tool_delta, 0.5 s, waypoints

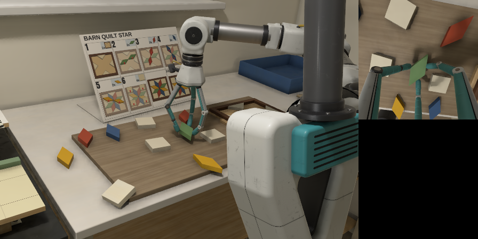R 58 487 1012, 0 100 0, 97 0 26, 45, tips 0 -27 199, 25 15 199, -27 16 200. Base. Camera 1316, 3 41 91, 100 -7 0

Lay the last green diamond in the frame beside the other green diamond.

R582679477491498548485t500504499i496497499m503497499 B500500500
